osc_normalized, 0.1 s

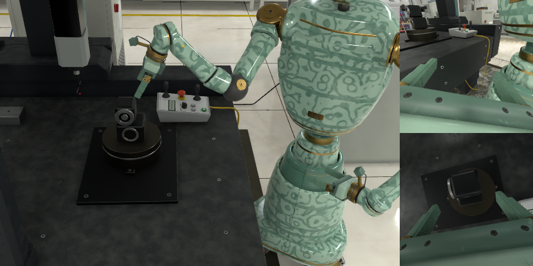R 489 -540 310, 24 -38 -89, -85 -52 -1, 110. L 316 92 62, -27 -96 -7, -92 28 -27, 110. Camera 1576 292 1093, -71 -39 -58, -49 87 3

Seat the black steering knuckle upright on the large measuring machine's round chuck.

[-0.001, 0.001, 0.006, 0.000, 0.000, 0.000, -1.00, 0.000, 0.000, 0.000, 0.000, 0.000, 0.000, -1.00]
